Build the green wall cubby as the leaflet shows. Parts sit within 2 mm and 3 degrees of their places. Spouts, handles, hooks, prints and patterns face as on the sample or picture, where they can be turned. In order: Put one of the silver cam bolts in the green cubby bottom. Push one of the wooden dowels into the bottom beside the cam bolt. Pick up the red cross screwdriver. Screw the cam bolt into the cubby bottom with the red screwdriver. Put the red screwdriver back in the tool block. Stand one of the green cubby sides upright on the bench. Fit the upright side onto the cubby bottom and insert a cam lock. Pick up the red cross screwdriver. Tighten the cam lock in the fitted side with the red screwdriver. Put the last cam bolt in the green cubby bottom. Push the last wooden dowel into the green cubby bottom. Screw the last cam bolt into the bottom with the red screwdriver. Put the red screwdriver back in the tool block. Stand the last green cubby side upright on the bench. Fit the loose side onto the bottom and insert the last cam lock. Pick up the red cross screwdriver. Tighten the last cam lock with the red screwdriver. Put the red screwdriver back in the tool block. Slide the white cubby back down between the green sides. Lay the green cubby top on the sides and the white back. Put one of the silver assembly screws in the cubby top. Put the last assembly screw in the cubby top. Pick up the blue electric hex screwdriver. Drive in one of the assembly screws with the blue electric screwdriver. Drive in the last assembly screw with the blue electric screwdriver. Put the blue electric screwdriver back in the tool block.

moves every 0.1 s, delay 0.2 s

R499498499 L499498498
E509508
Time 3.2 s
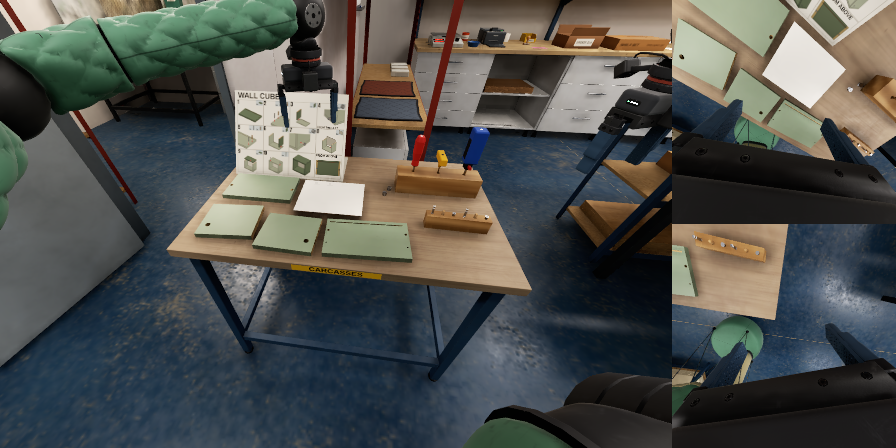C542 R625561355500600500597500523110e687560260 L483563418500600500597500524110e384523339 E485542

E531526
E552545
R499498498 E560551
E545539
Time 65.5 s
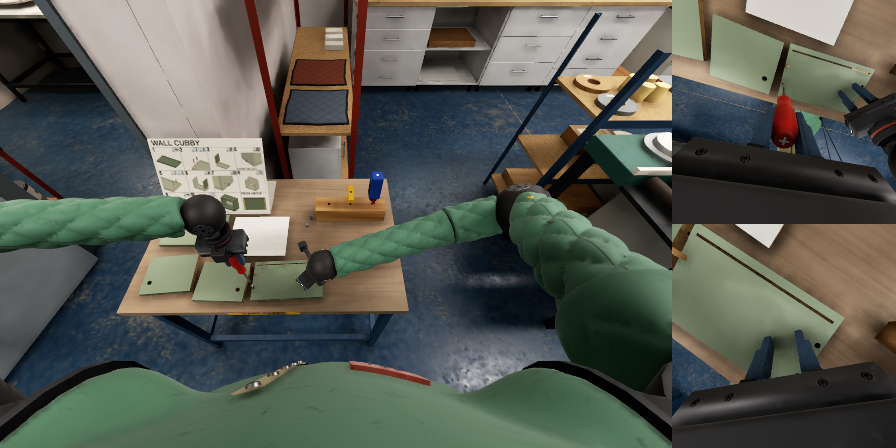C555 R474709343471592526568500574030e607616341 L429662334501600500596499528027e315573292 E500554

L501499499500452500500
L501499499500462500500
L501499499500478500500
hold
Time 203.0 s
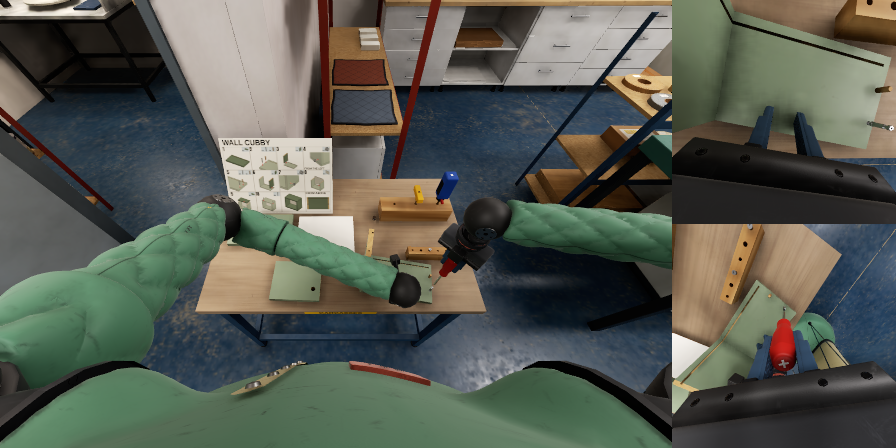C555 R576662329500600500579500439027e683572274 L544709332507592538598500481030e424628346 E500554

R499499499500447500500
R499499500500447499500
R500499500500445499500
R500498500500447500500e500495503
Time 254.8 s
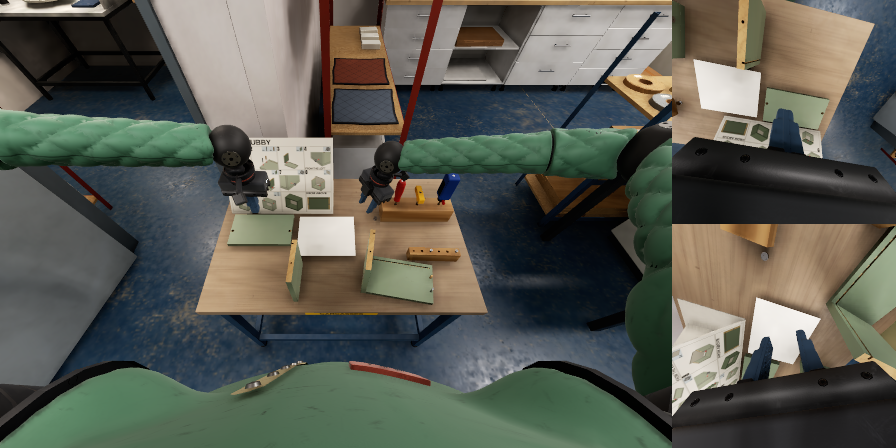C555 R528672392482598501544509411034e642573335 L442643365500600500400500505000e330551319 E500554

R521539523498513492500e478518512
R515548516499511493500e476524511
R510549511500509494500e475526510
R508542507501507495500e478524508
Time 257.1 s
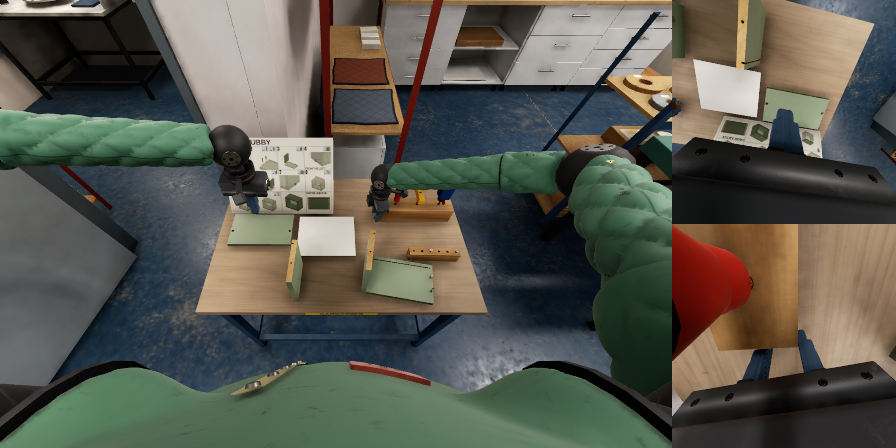C555 R540710406500600500515500401034e628590340 L442643365500600500400500505000e330551319 E500554

R500499499
R500499499500501500466
hold
hold
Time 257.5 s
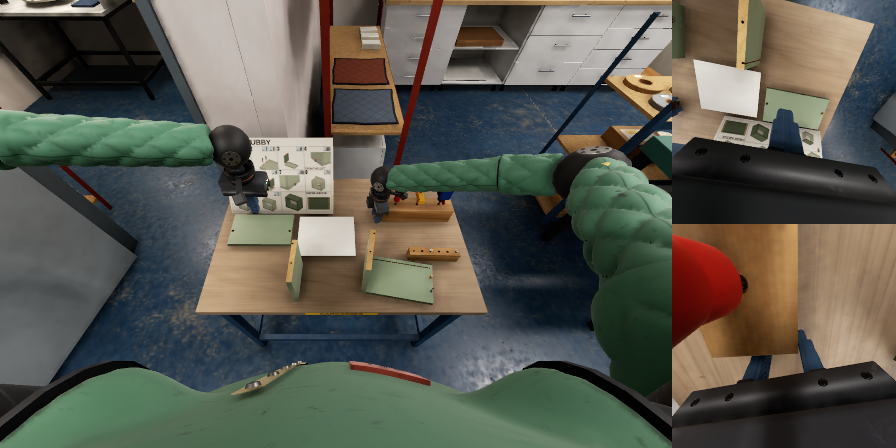C555 R540711406500600500515500401034e627591340 L442643365500600500400500505000e330551319 E500554

hold
hold
hold
R501498499 L505502495500500500510
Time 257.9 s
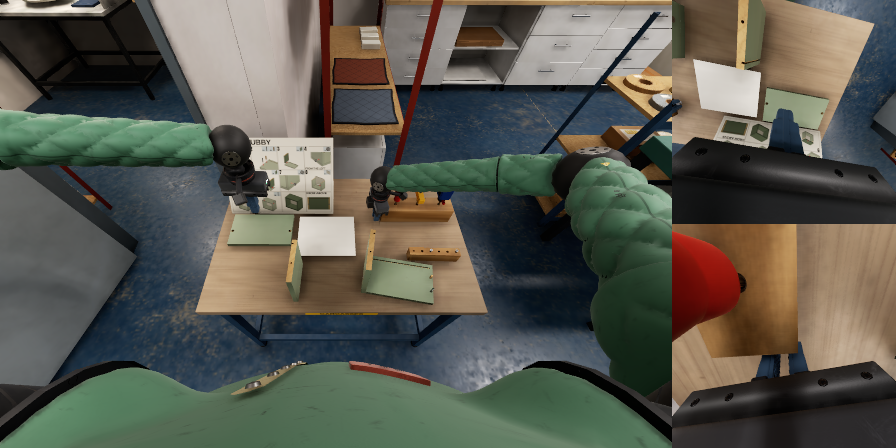C555 R540711406500600500514500401012e627592340 L442643365500600500400500505000e330551319 E500554

R501497499 L509507490500500500512
R501496499e494499504 L516514483
R501494500 L524521476500500500523
R501491500 L530527469
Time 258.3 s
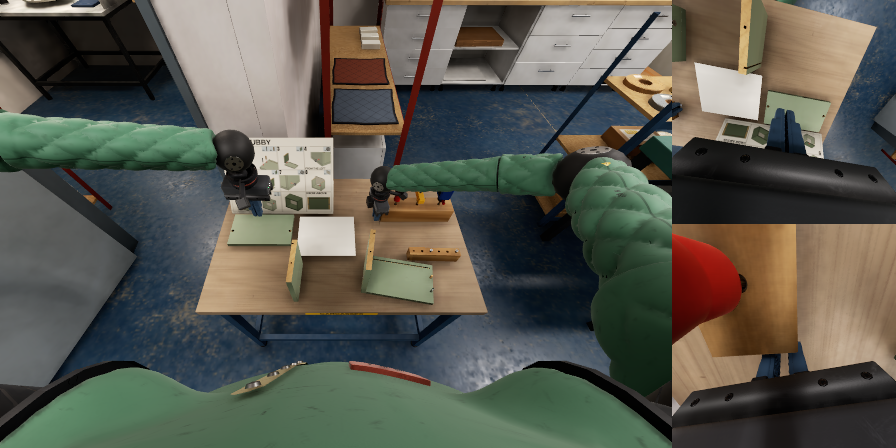C555 R540711406500600500514500401011e628591340 L444646362500600500400500505011e331552320 E500554

R501489499 L532529467500500500509
R501489499 L531528467
R501490499 L528526469500500500505
L521520476e521518517
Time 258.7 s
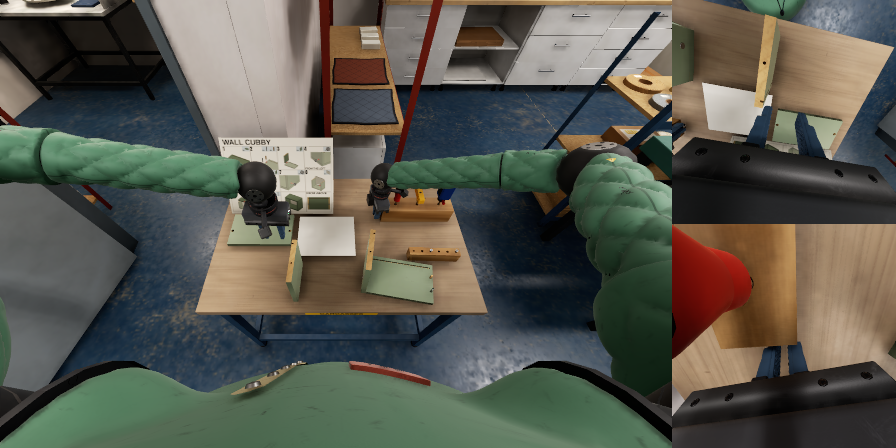C555 R540707406500600500514500401011e628589341 L458660347500600500400500505034e340563330 E500554

L516515483
L510508489
L504503494
L501500497
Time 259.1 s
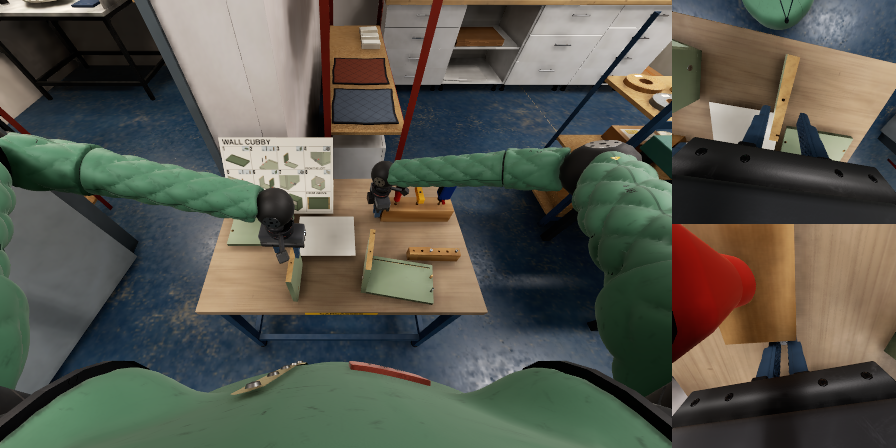C555 R540706406500600500514500401011e629588341 L465667340500600500400500505039e347569335 E500554

hold
hold
hold
hold
hold
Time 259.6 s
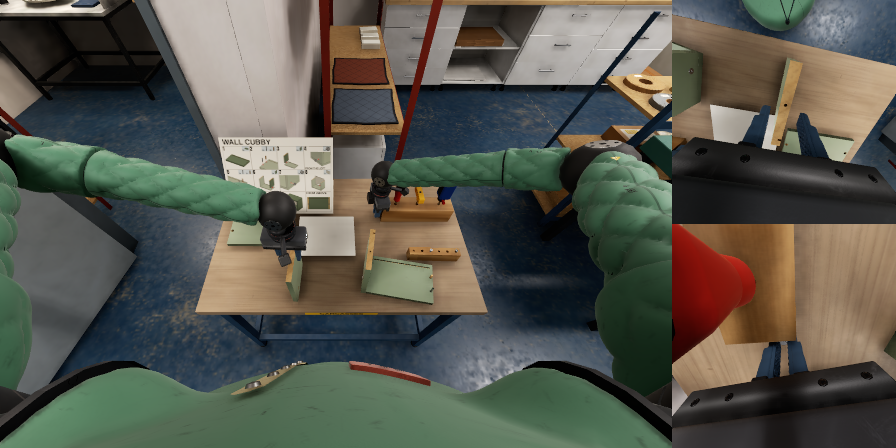C555 R540706406500600500514500401011e629588341 L465667339500600500400500505039e347570335 E500554

hold
R499498499 L500499499
hold
hold
L500499499
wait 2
L500503499
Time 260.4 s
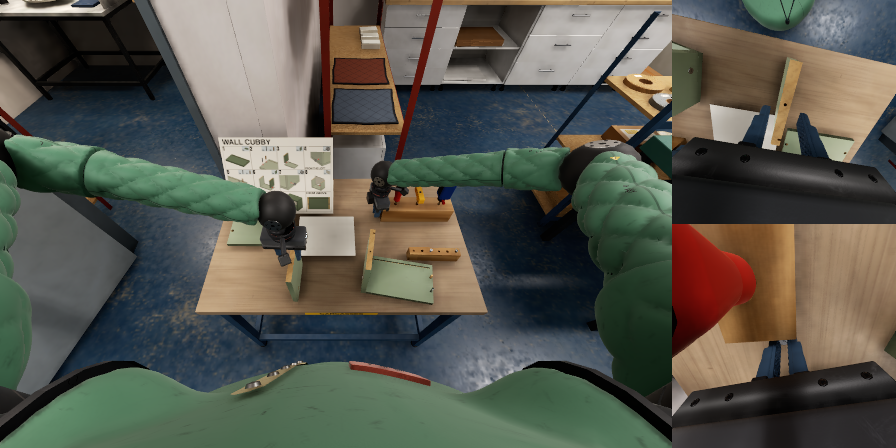C555 R539706406500600500514500401011e629588341 L465667339500600500400500505039e347570335 E500554

L500508499
L501517499
L501524500
L500525500
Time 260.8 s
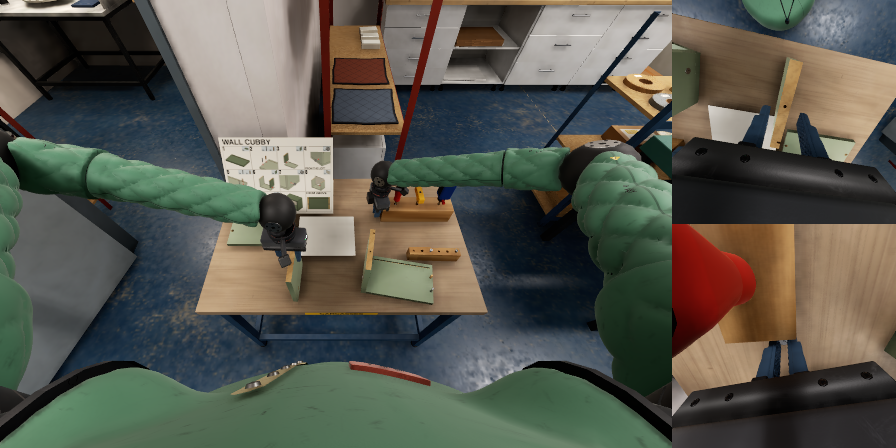C555 R539706406500600500514500401011e629588341 L465670340500600500400500505039e347571335 E500554

L500522500
L500515499
L500506499
L500502499
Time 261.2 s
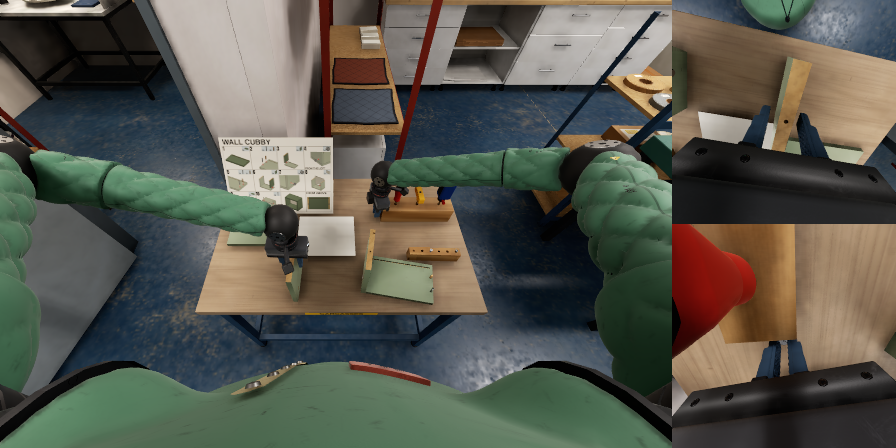C555 R539706406500600500514500401011e629588341 L465681340500600499400500506039e349577335 E500554

hold
hold
L501498499500499501461
hold
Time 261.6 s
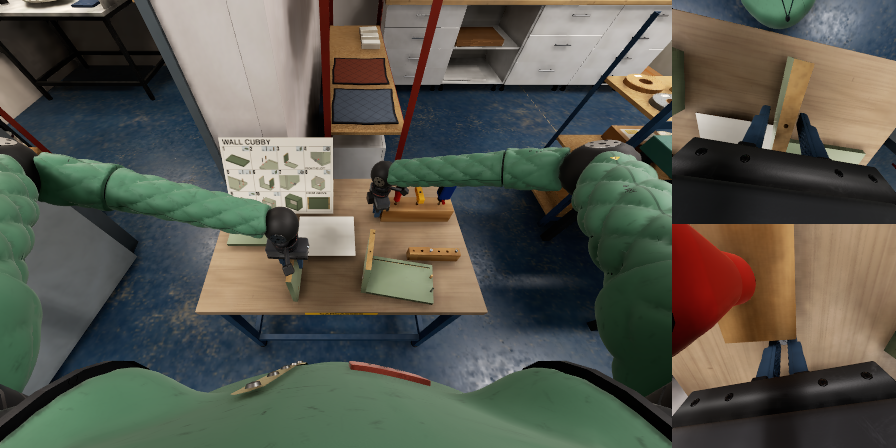C555 R539706406500600500514500401011e629588341 L465682340500600500400500506039e349578335 E500554

L500499499500500500500
hold
hold
hold
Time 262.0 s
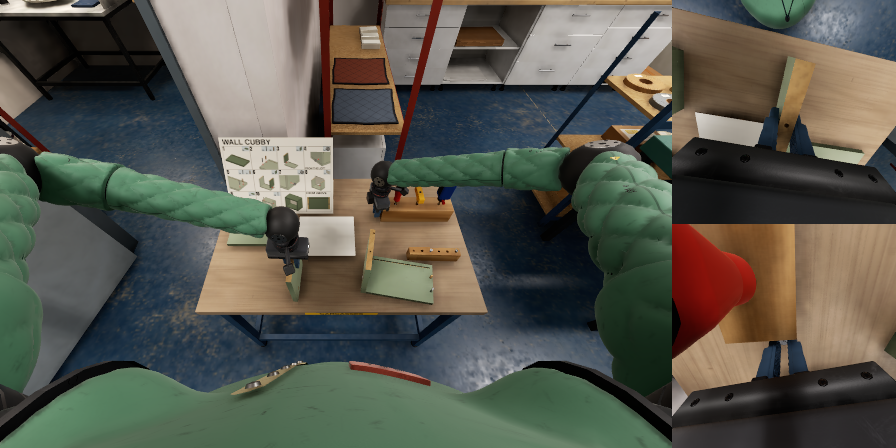C555 R539706406500600500514500401011e628588341 L465682340500600499400500505016e349578335 E500554

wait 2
R501491498 L501495499
R502481498 L501490499
R505465498e506485501 L500479499
R506452497e511476500 L500469498
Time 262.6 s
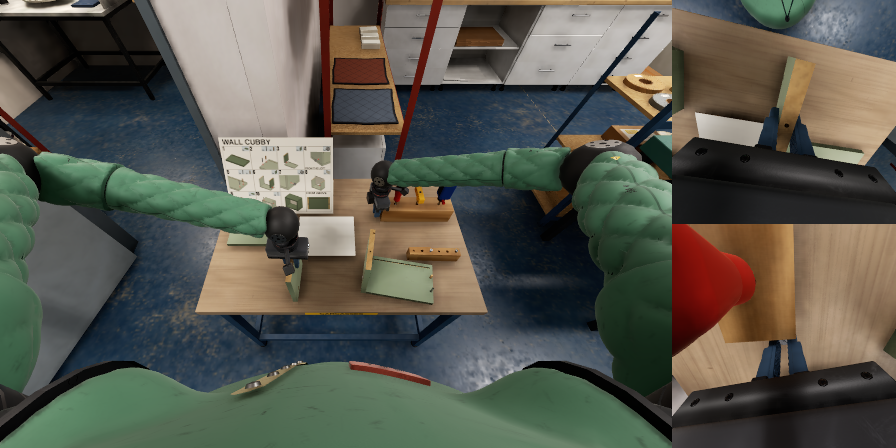C555 R540704406500600500514500401011e629587340 L465681340500600499400500505016e349578335 E500554

R507441497e514471499 L501456498e496475502
R508437497e515471497 L501446498e495470502
R508436497e513472496 L501442499e494469501
R508435497e513472496 L501441500e494469499
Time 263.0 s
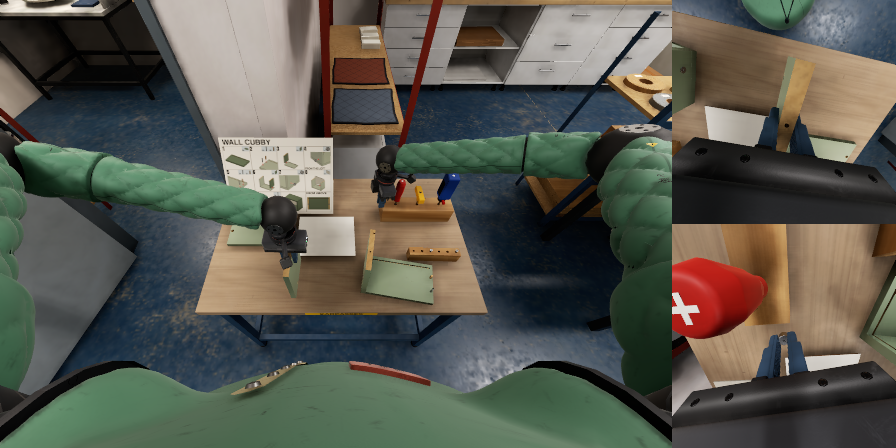C555 R542686405500600500514500401011e636577339 L465669340500600499400500505016e347571335 E500554

R511439496e513473494 L501442500e494470499
R515445495e514476492 L501444499e497470499
R524456494e519480486 L505448499e500472503
R534467491e523486481 L512453499e507476509
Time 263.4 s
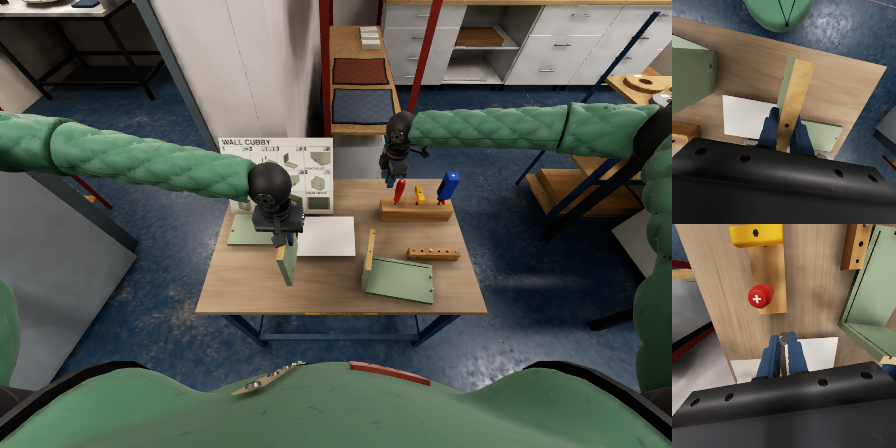C555 R546658404500600500514500401011e644563335 L465644340500600499400500505016e344557334 E500554

R546479488500500501500e529492473 L524464499501501500500e519483519
R555489486e532497467 L536476497501502500500e534489529
R560496485e531498465 L547488497500502500500e544498536
R562499484e530499463 L554495498500502500500e555502540
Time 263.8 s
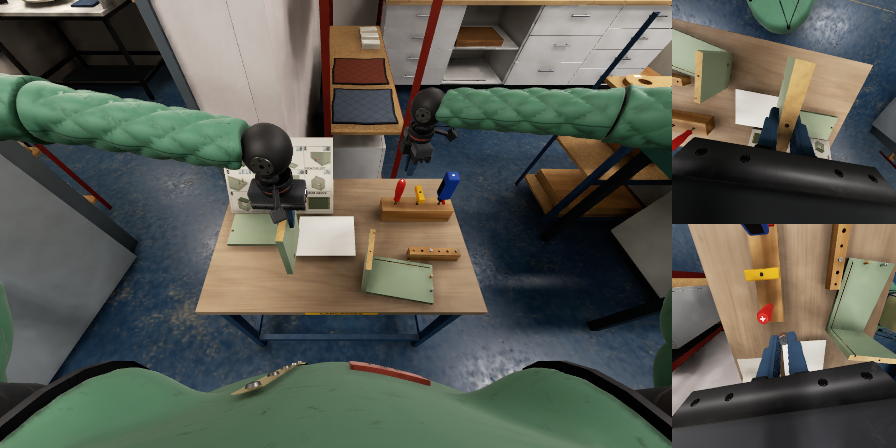C555 R560644401500600500514500401011e657555324 L471625340500600500400500506016e348546338 E500554

R560499485e527499463 L556499497500502500500e560503538
R555499486e523499466 L555499497500502500500e559503534
R544498487 L555499496500502499500e560507529
R531497490e511501482 L554498496500502499500e559507526
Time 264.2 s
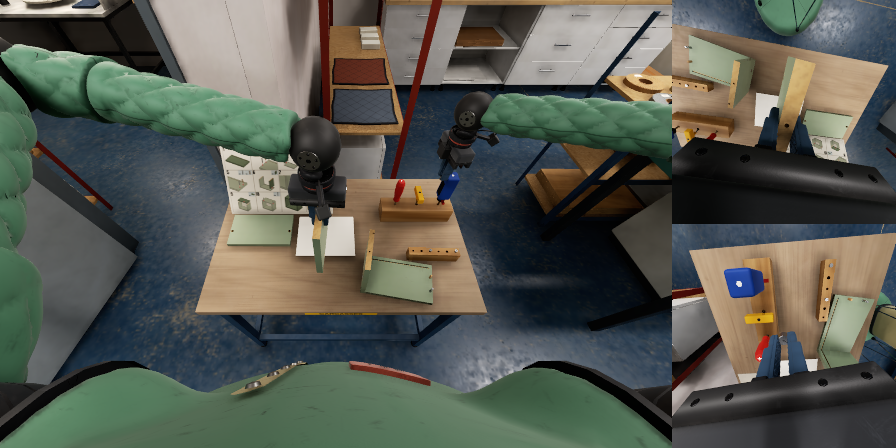C555 R588644393499600500514500401011e673554301 L495623338499600500400499509016e376545357 E500554

R518498494e503498494 L554498497500502499500e559507521
R508497497 L554497498500502499500e559505519
L555501496500502500500e561507516
L555498497e560506513
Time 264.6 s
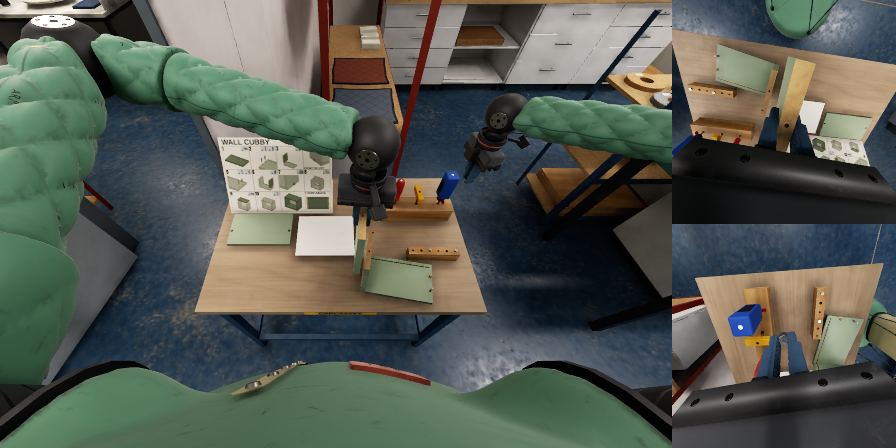C555 R600643390499600500514501401011e676553294 L516622338499600500401499512016e395546365 E500554

L555498496500502500500e559507510
L556497497500503499500e558504506
L554498496
L553498496501502499500
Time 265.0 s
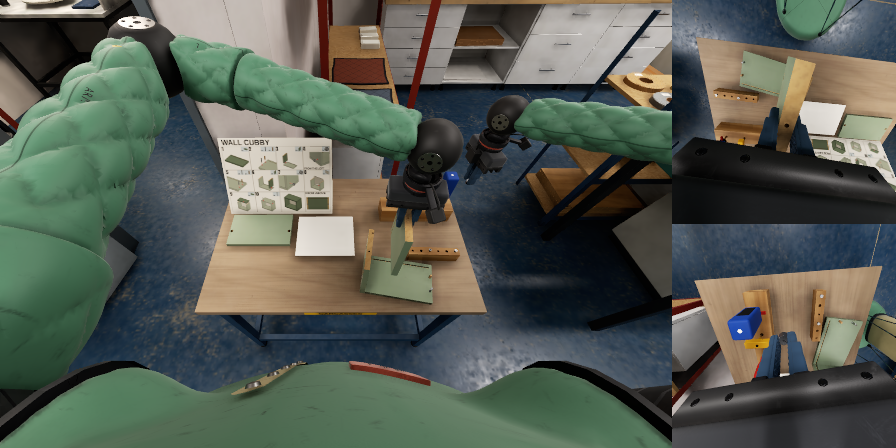C555 R601643390499600500514500401011e676553293 L544623336499600499401499515016e427548370 E500554

L553498497501502500500
L554500497500502500500
L547507497
L537516498500501499500e538515494
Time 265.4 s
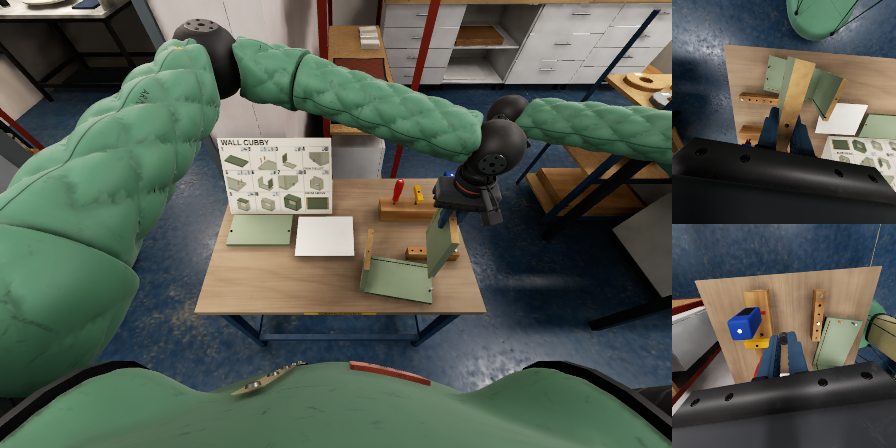C555 R600643390499600500514500401011e676553294 L568623334499600500402499518016e451550369 E500554

L523528499e526518495
L511539499501501499500
L502549499
L498551500
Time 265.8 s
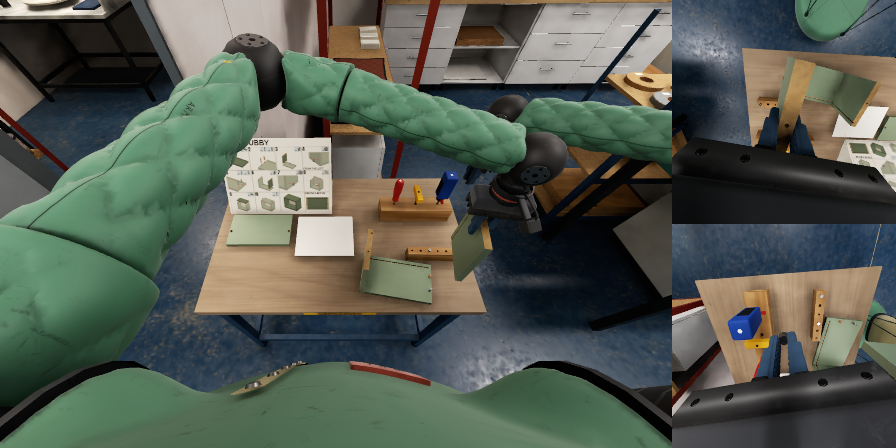C555 R600643390499600500514500401011e675553294 L581630334499600499402499519016e461554367 E500554

L497554499
L498549499e509531493
L499540498e507524494
L499527498e506518495
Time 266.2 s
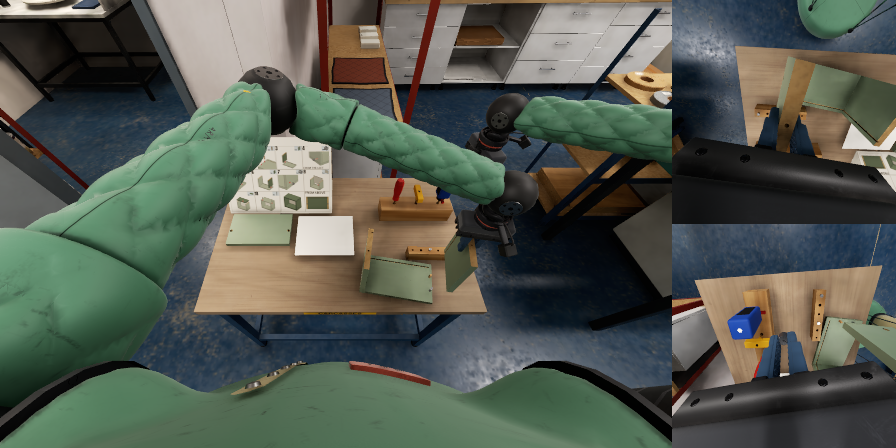C555 R600642390499600500514500401011e675552294 L583655334500600500402500520016e465570365 E500554

L499517498e505514496
L498506499
L498500499
hold
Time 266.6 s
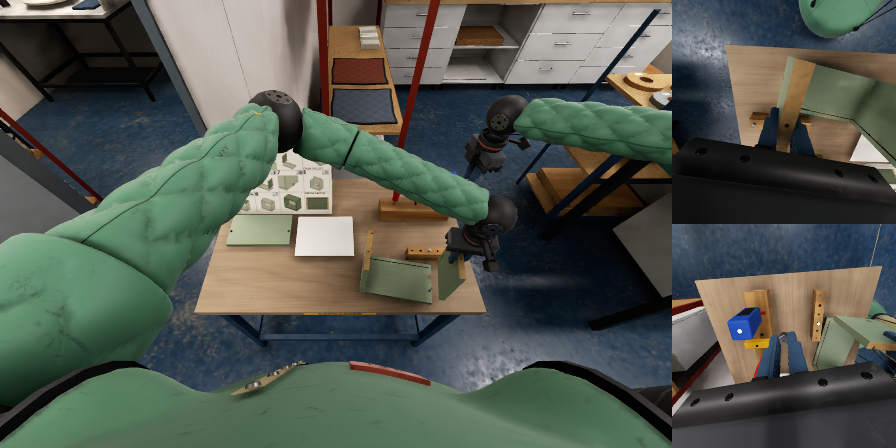C555 R600643390499600500514500401011e675553294 L582668333500600500402500520016e465575364 E500554

hold
hold
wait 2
L499498499
hold
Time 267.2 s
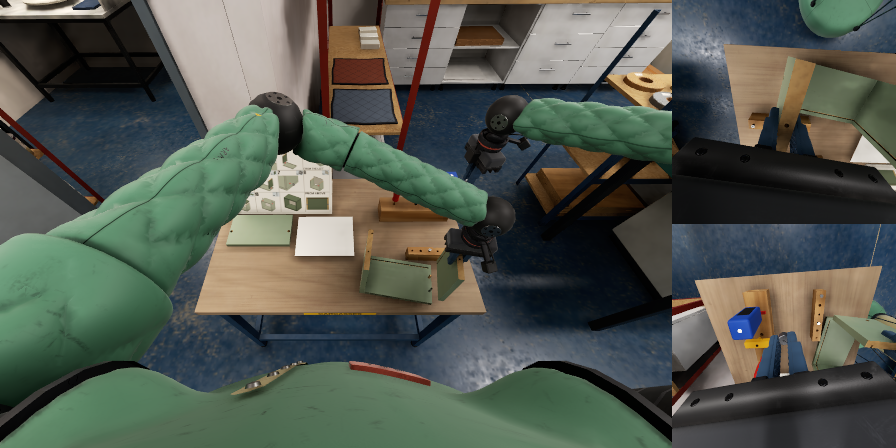C555 R600644390499600500514500401011e675553294 L582668334500600500402500520016e465575364 E500554

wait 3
R498498499 L498497499
hold
R498498498
hold
hold
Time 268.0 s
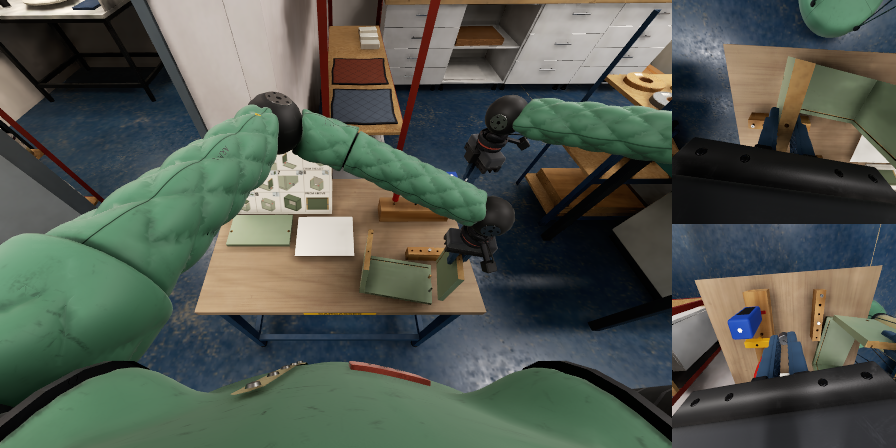C555 R599643390499600500514500401011e675553294 L582668334500600500402500520016e465575364 E500554

R499498499
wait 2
L497498499
L495499500
L493500501
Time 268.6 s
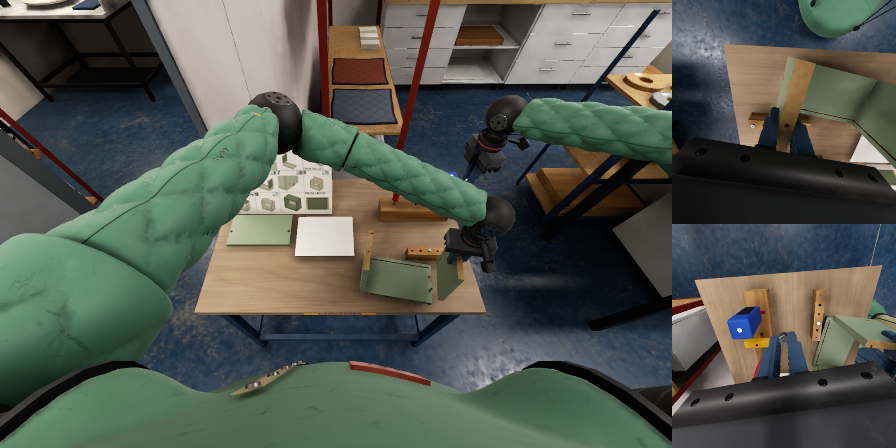C555 R599643390499600500514500401011e675553294 L582668334500600500402500520016e465575364 E500554

L491500501
L489500502
L489501502499499500500
L493503501
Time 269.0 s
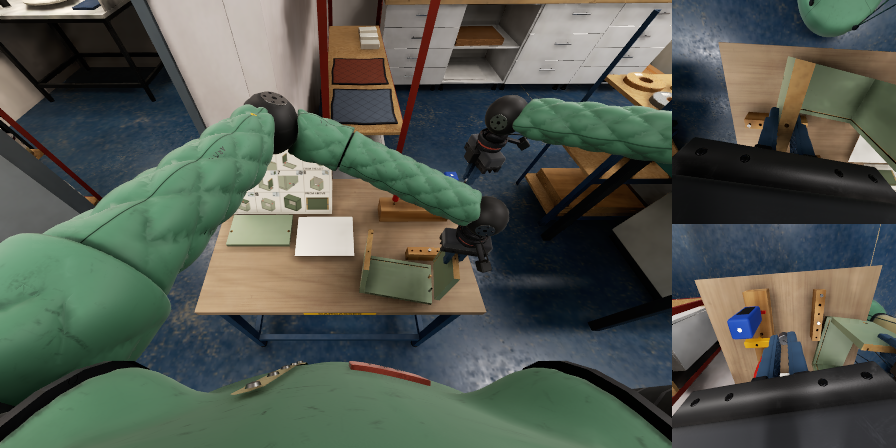C555 R599643390499600500514500401011e675553294 L579669335500600500402500520016e463576364 E500554

L497504499500500500500
L499504499
L499504499
L499505498
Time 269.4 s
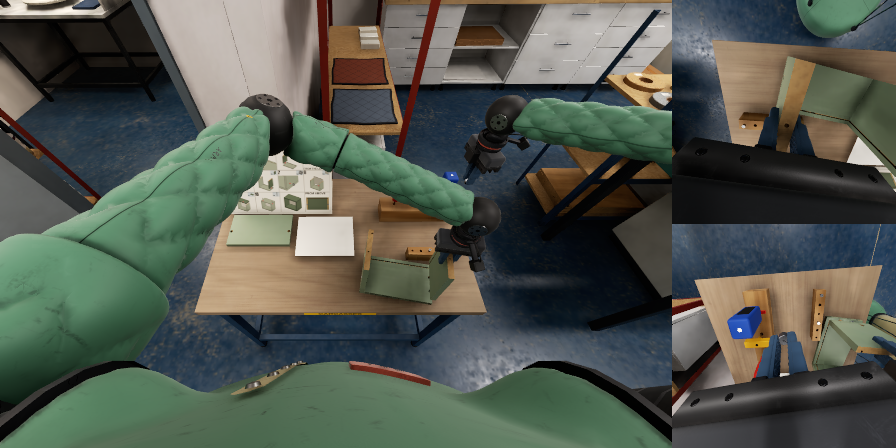C555 R600643390499600500514500401011e675553294 L577671335500600499402500519016e461577365 E500554

L498505498
L499503499
L499500499
hold
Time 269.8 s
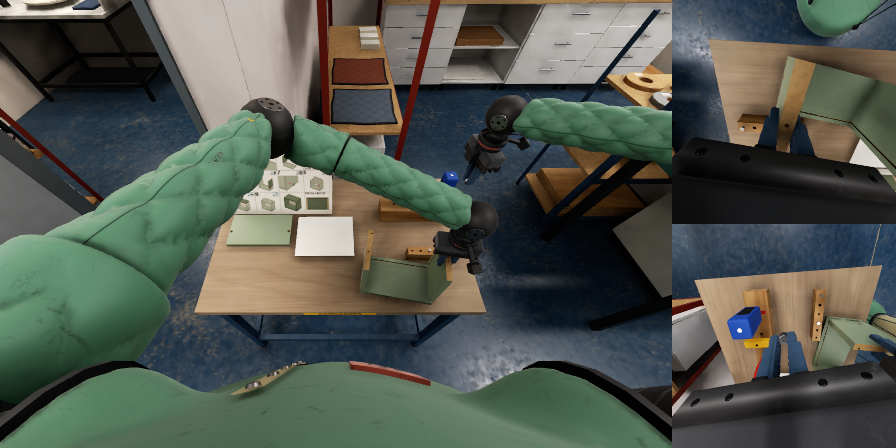C555 R599643390499600500514500401011e675553294 L577674335500600499402500519016e460579364 E500554

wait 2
L499500499
L499501499
L499504499
L499506499
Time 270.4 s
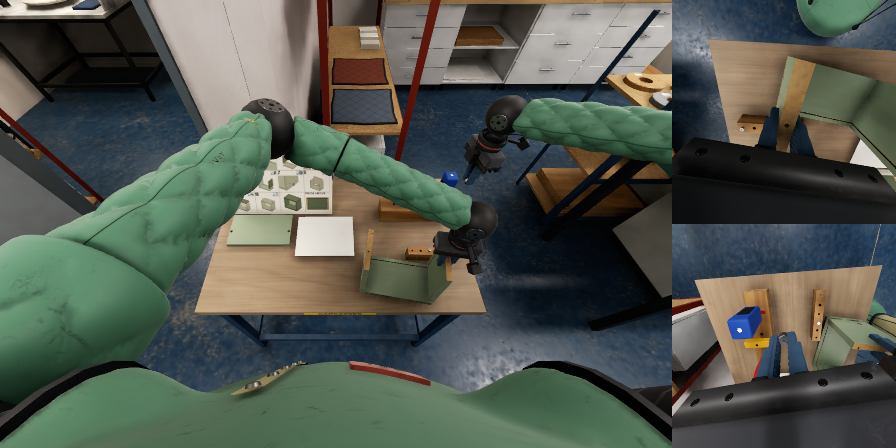C555 R600643390499600500514500401011e675553294 L577674335500600499402500519016e461579364 E500554

L499509499
L499511499
L499513499
L499515499
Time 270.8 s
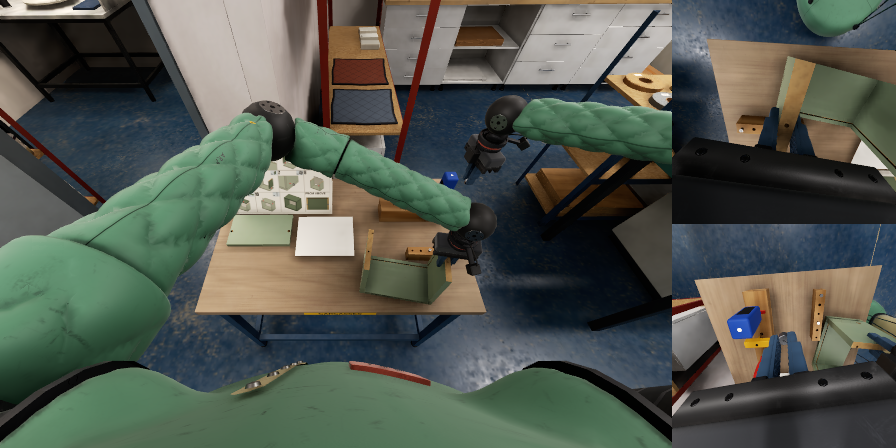C555 R600643390499600500514500401011e676553295 L577676336500600500402500519016e461580364 E500554

L499517499
L498518499
L498518499
L498518499
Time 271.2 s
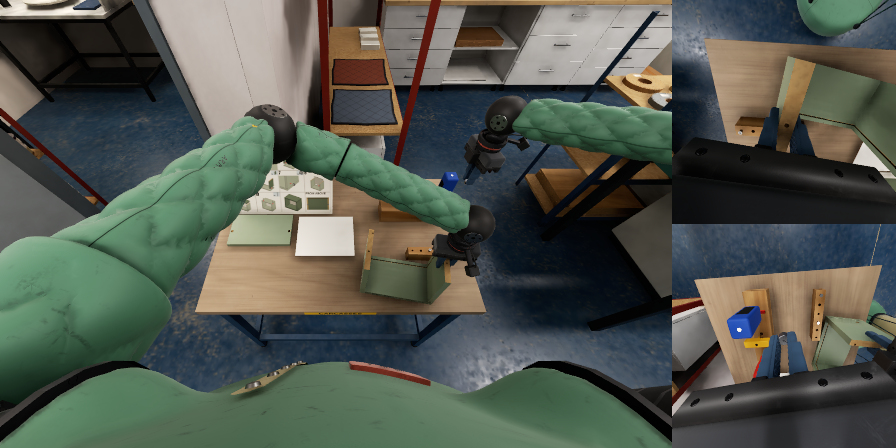C555 R600644391499600500514500401011e676553295 L578678336500600500402500519016e462582364 E500554

L498519499
hold
hold
L498517499
L498514499e504506498
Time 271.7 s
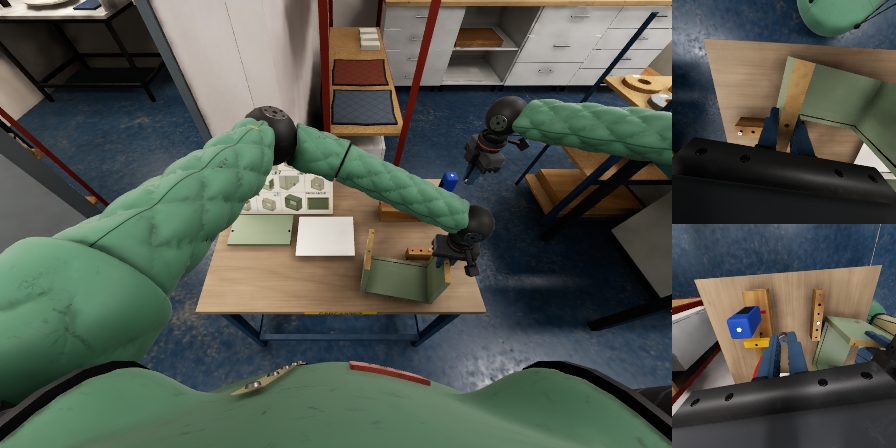C555 R600644391499600500514500401011e676553296 L578678337500600500402500519016e463582365 E500554

L498508499e505505498
L499503499e502503499
L499500499e501503499
L498498498
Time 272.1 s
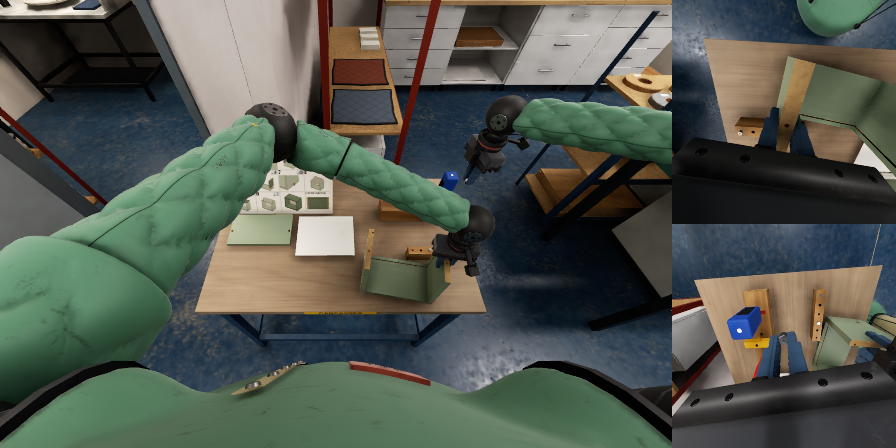C555 R600643391499600500514500401011e676553295 L578678336500600500402500519016e462580364 E500554

hold
hold
L498498498
hold
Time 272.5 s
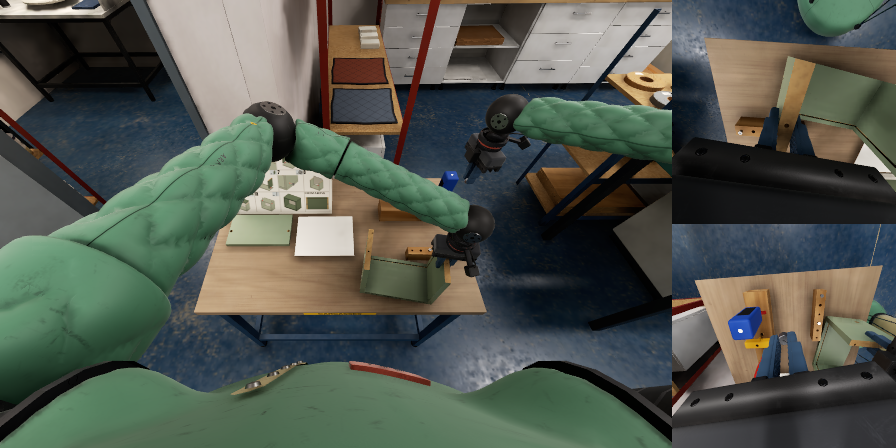C555 R599643390499600500514500401011e675553294 L577678335500600500402500519016e461580364 E500554

hold
L495493501499499498500
L490486503499498495500
L479476507498496489500
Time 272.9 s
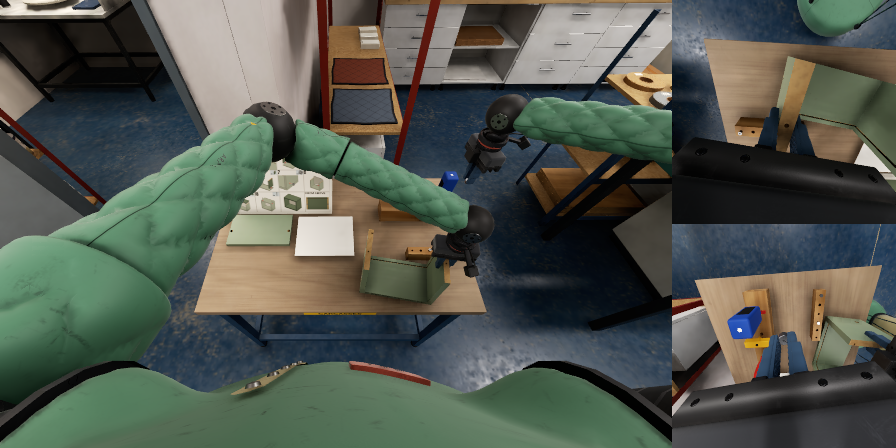C555 R599643390499600500514500401011e675553294 L576677335501600499402501519016e459580364 E500554

L469468510497494484500
L460464511497493481500
L456464510498493480500
L452467509498492480500
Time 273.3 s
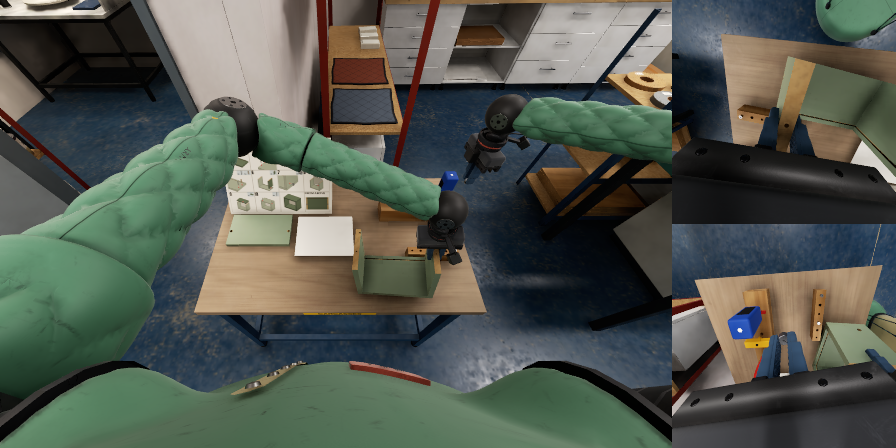C555 R599643390499600500514500401011e675553294 L567667339519598497403520513016e442579367 E500554

L452471506499493481500e416506483
L451475504499493481500e418498479
L451478502500493481500e420503471
L448482499501493482500
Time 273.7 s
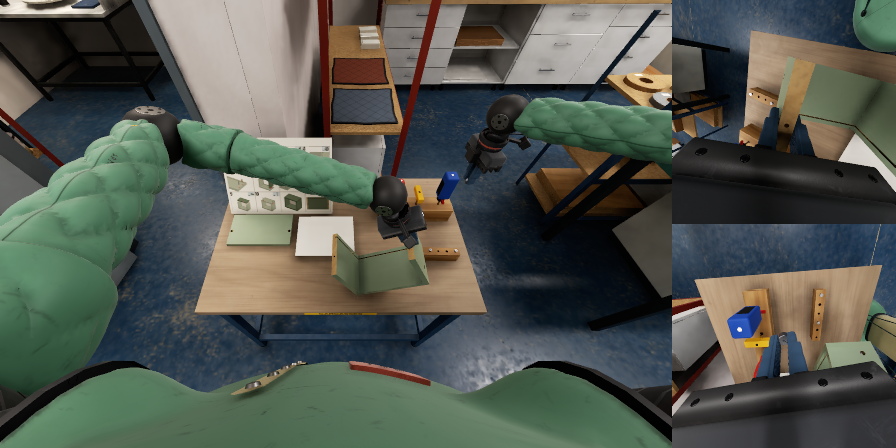C555 R600643390499600500514500401011e676553294 L549654343549587498413549502016e404581363 E500554

L446486497501493482500
L446489495501494483500
L445492493502494482500
L444496490502493482500
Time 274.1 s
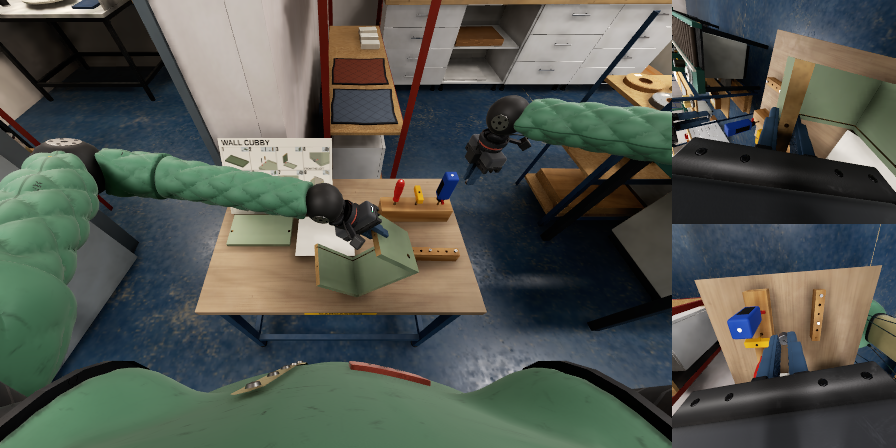C555 R601643390499600500514500401011e677553294 L525647344575566506435575494016e359589340 E500554

L444500487502493483500
L448502485503494484500
L456504486503495486500
L463506486502495488500
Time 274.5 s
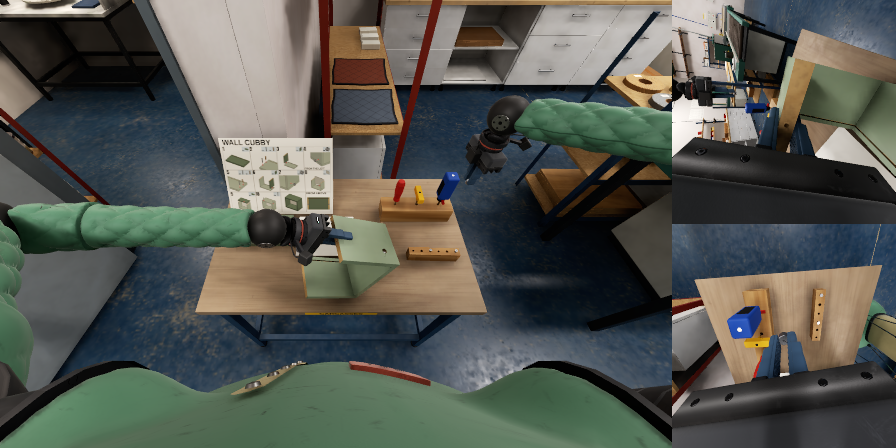C555 R601643390499600500514500401011e678553294 L502646340590541517460591492016e331597307 E500554

L467506487502496489500
L470508487502496489500
L472508486502496490500e487504463
L472509485503496490500
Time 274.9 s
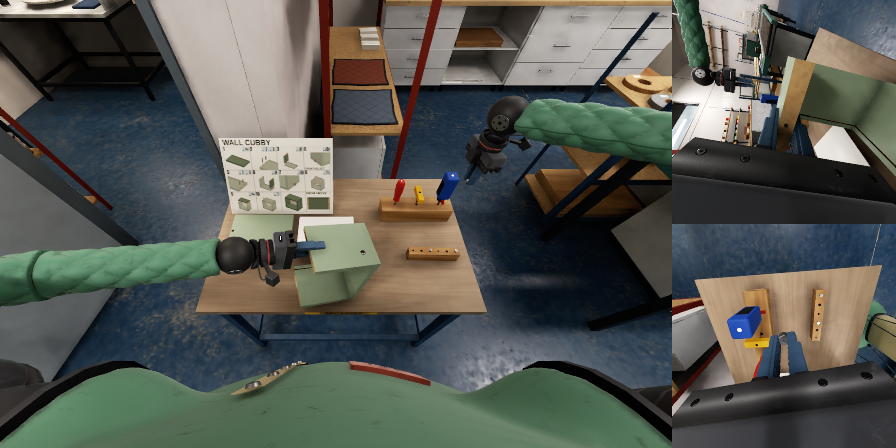C555 R601643391499600500514500401011e677553295 L487649336594522525479597494016e320602283 E500554

L473510485503497490500
L475511485503497490500e493494485
L480509488502498492500e496495492
L488505492501499496500
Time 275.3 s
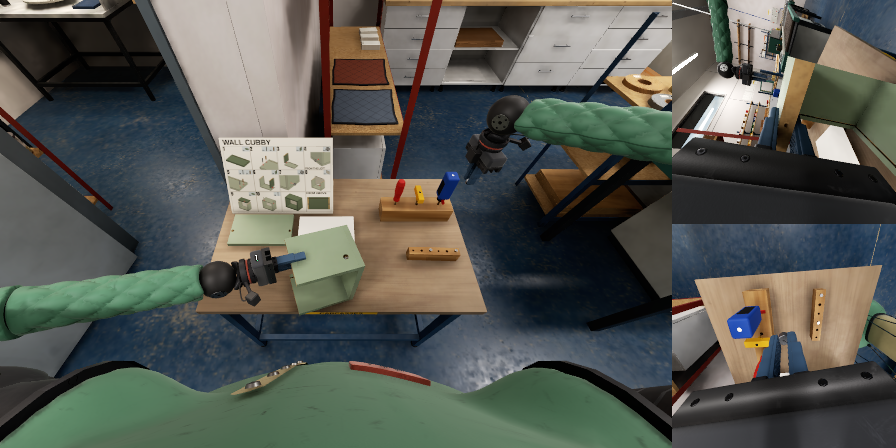C555 R601643391499600500514500401011e678553295 L475654331595505531495600498016e315602269 E500554

L495502496500500499500
L498501497500500500500
L500500498
hold
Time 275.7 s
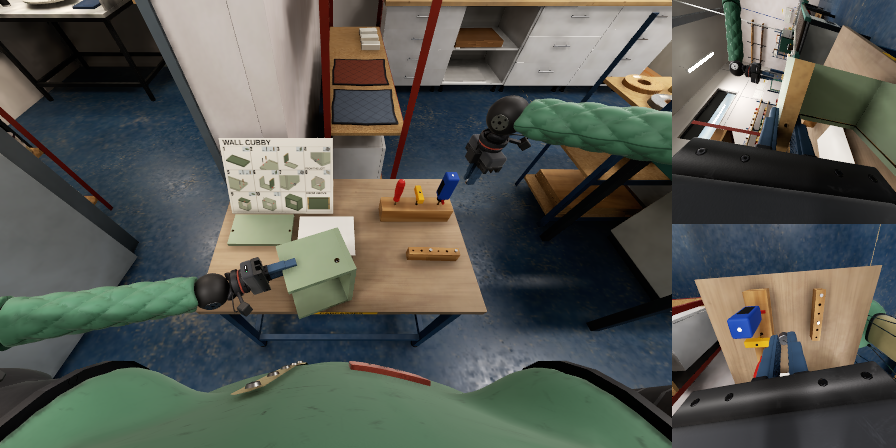C555 R601643391499600500514500401011e678553295 L472656329595500533500600500016e314602267 E500554

hold
hold
R493498495500495500500
R484499490500489500500
R471500481500480500500
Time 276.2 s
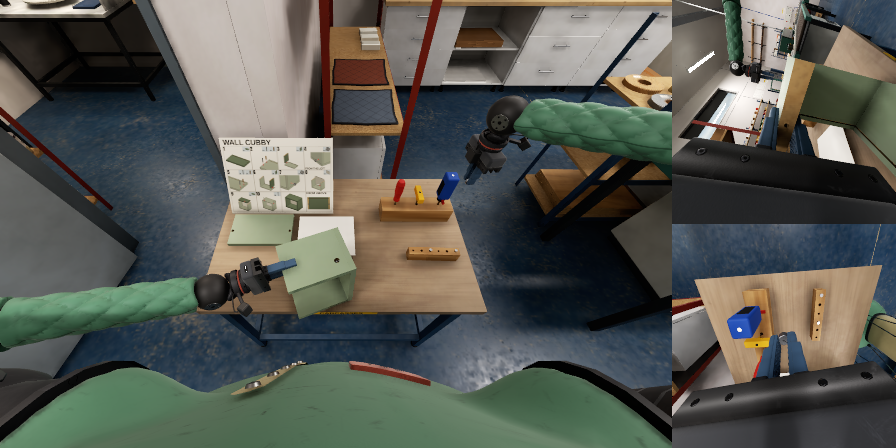C555 R601643391499600500514500401011e678553295 L472656329594500533500600500016e315602267 E500554

R459500474500471500500
R450500468500465500500
R447500467500463500500e487500523
R445501465500461500500e483499528
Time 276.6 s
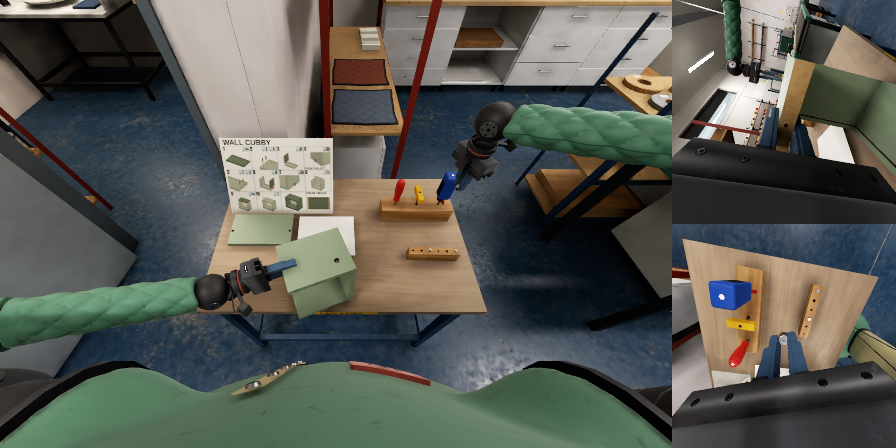C555 R587644383500600500548500412011e675554299 L472656329594500533500600500016e314602267 E500554

R444501465500460500500e481502530
R444501464500460500500e477503533
R445501465500461500500e475503535
R446501465500461500500e471504537
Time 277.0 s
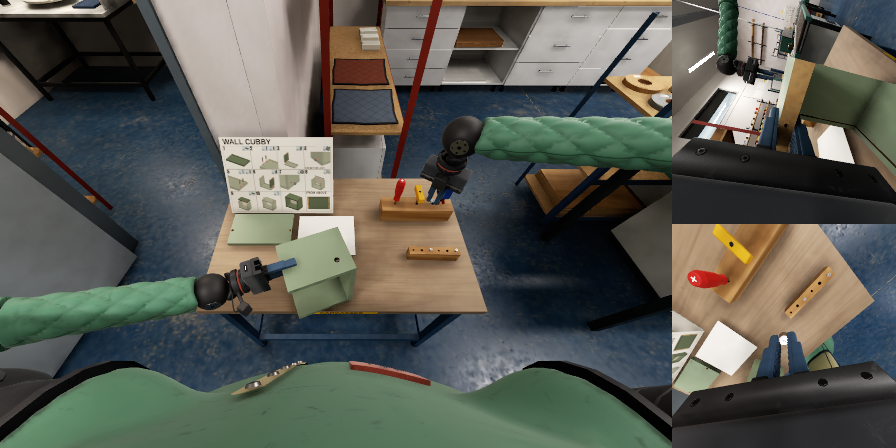C555 R563645368500600500588500453011e668554311 L472655329594500533500600500016e315602267 E500554

R446501465500461500500e467504539
R446501465500461500500e463502541
R445501465500460500500e456504543
R446501466500461500500e453505542
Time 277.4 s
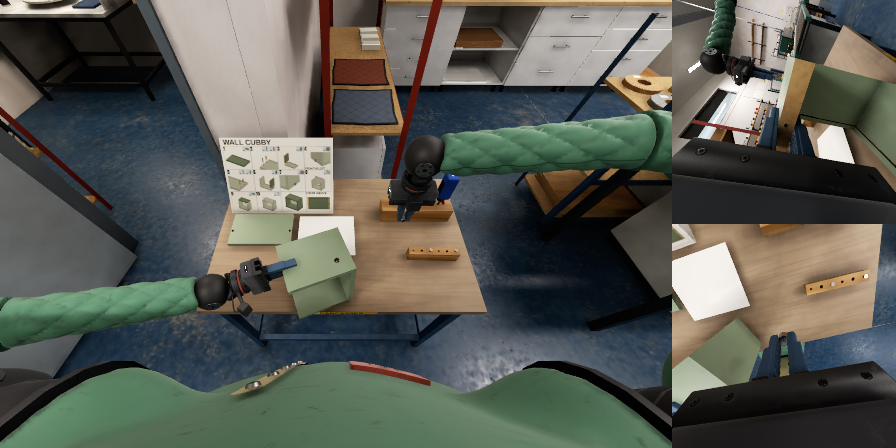C555 R539646354500600501599500511011e655555328 L472656329594500533501600500016e315602267 E500554

R447501466500462500500e450504541
R449501467500463500500e446503539
R453500469500466500500e447500535
R461501474499471501500
